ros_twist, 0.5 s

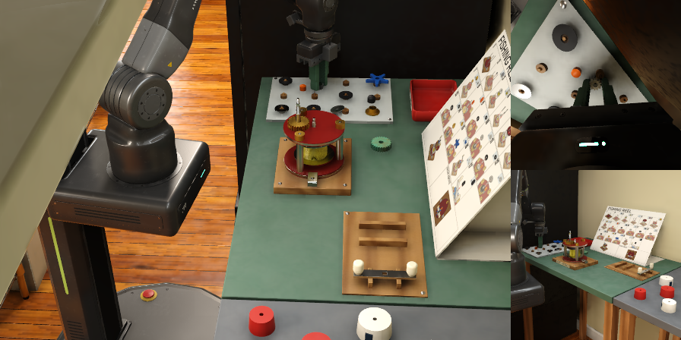R 368 398 15, 1 0 -100, 46 89 0, 22. Base. Camera 729 -1367 1041, -24 78 -58, 96 26 -4

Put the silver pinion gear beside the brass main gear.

twist: {linear: {x: 0.003, y: -0.023, z: 0.030}, angular: {x: 0.01, y: 0.01, z: 0.06}}
gripper: {position: 0.000}
cmd_vel: {linear: {x: 0.001, y: 0.000}, angular: {z: 0.000}}
